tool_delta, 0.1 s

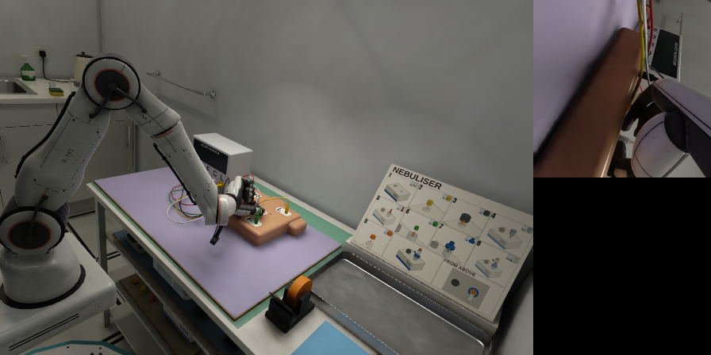R 60 542 1001, 80 31 51, -52 -5 85, 10, tips 25 44 155, 25 88 156, 9 63 101, -14 58 90, -31 56 81. Base. Camera 1424, 7 39 92, 99 -16 0

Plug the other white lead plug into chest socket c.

R499500500500500500501t500500500i500500500m500500503r500500503l501500502 B500500500
